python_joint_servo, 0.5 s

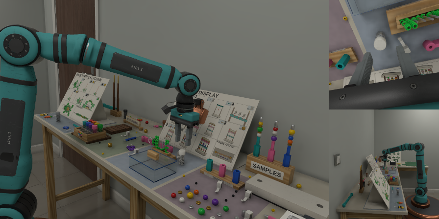R joints 33 3 102 1 74 -31, 587 -337 900, 1 1 -100, 4 100 1, 44. Base. Camera -104 -912 1233, 69 68 -23, 71 -70 5
arm.servo_j([0.574, 0.057, 1.787, 0.014, 1.285, -0.541])
arm.gripper.move(0.044)
base.move(0.000, 0.000, 0.000)

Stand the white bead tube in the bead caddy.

arm.servo_j([0.578, 0.064, 1.786, -0.002, 1.288, -0.553])
